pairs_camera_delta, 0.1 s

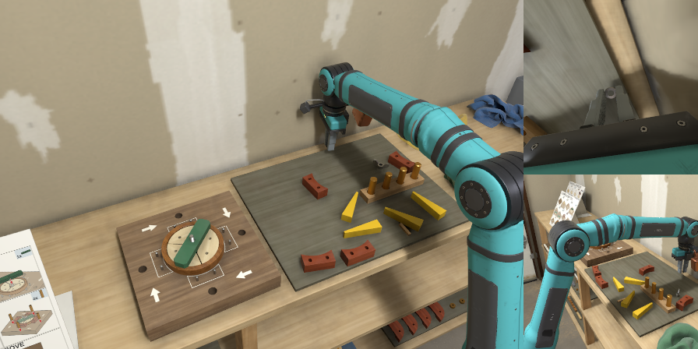R 211 -95 1305, 1 75 67, -19 -65 73, 17. Camera 1710, -1 -75 -67

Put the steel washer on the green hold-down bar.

position x=-21 y=-25 z=-53 rotation rx=-0.1 ry=+0.0 rz=+0.0 grip=-17
